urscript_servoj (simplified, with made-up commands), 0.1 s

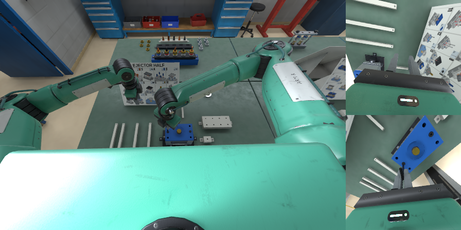R joints 85 15 -105 124 -103 78 -30, 351 20 216, -2 3 -100, -63 -78 -1, 5. L joints 63 44 -74 113 70 -94 154, 520 189 213, 1 0 -100, 100 -2 1, 30. Torso joints 826. Base. Head -2 61. Camera 122 -1 748, 48 -1 -88, -3 -100 0
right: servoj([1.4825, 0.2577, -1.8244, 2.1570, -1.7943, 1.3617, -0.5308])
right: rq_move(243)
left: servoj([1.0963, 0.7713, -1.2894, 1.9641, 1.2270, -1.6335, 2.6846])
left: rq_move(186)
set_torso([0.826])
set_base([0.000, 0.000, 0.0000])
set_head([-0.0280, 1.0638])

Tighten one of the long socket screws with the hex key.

right: servoj([1.5137, 0.2427, -1.8486, 2.1456, -1.7620, 1.3362, -1.0029])
right: rq_move(254)
set_base([0.000, 0.000, -0.0001])
